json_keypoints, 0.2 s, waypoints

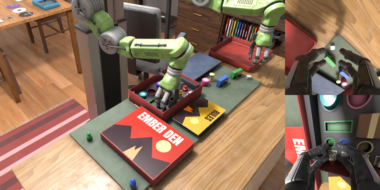R 477 -115 851, -2 -27 -96, 0 96 -27, 16, tips 18 -16 146, 18 16 146, -18 16 147, -18 -16 147. L 620 384 926, -1 -1 -100, 63 -78 0, 35, tips 18 26 146, 18 -26 147, -18 -26 146, -18 26 146. Base. Camera 969 -731 1546, -55 54 -63, 70 71 0
{"right": {"points": [478.7, -82.1, 966.0, 476.6, -131.9, 855.4, 476.5, -97.4, 845.7], "thumb": [18.4, -16.1, 146.5], "index": [18.4, 15.8, 146.3], "middle": [-18.4, 16.2, 147.2], "ring": [-18.4, -16.4, 146.9]}, "left": {"points": [620.9, 384.5, 1045.8, 637.5, 362.4, 925.8, 603.0, 405.4, 925.8], "thumb": [18.1, 25.5, 146.3], "index": [18.4, -25.7, 146.6], "middle": [-18.4, -25.7, 146.5], "ring": [-18.4, 25.8, 146.4]}, "base": [0.0, 0.0, 0.000]}

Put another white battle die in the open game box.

{"right": {"points": [478.4, -82.2, 966.0, 476.4, -131.9, 855.4, 476.3, -97.5, 845.7], "thumb": [18.4, -16.0, 146.1], "index": [18.4, 16.3, 146.0], "middle": [-18.4, 11.7, 145.4], "ring": [-18.4, -10.4, 144.9]}, "left": {"points": [620.8, 384.4, 1045.9, 637.6, 362.2, 926.0, 602.9, 405.5, 925.9], "thumb": [18.2, 25.6, 146.3], "index": [18.4, -25.9, 146.6], "middle": [-18.4, -26.0, 146.6], "ring": [-18.4, 25.9, 146.3]}, "base": [0.1, 0.0, 0.000]}
